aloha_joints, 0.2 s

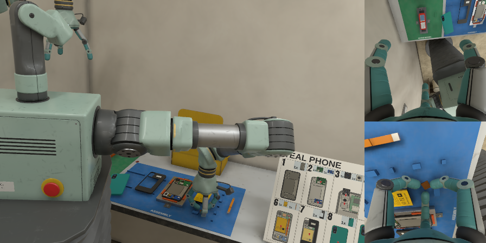R joints 45 94 -78 127 -129 73 81, 259 -461 3, 1 0 -100, -45 89 0, 22, tips 0 -20 132, 17 10 133, -16 10 132. L joints 135 11 -99 65 -101 137 -84, 466 46 494, 0 0 -100, 0 -100 0, 142, tips 0 82 147, 71 -41 147, -71 -41 147. Torso joints 355. Base. Camera -669 -278 666, 94 -9 -33, -7 -100 7
[2.349, 0.186, -1.731, 1.139, -1.771, 2.397, -1.474, 1.00, 0.000, 0.082, 0.147, 0.071, -0.041, 0.147, -0.071, -0.041, 0.147, 0.789, 1.644, -1.367, 2.212, -2.260, 1.268, 1.412, 0.16, 0.000, -0.020, 0.132, 0.017, 0.010, 0.133, -0.016, 0.010, 0.132, 0.355, 0.000, 0.000, 0.000]

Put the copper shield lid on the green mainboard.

[2.349, 0.186, -1.731, 1.140, -1.771, 2.397, -1.474, 1.00, 0.000, 0.082, 0.147, 0.071, -0.041, 0.147, -0.071, -0.041, 0.147, 0.782, 1.639, -1.374, 2.209, -2.268, 1.258, 1.423, 0.16, 0.000, -0.019, 0.132, 0.017, 0.010, 0.133, -0.017, 0.010, 0.132, 0.355, 0.000, 0.000, 0.000]
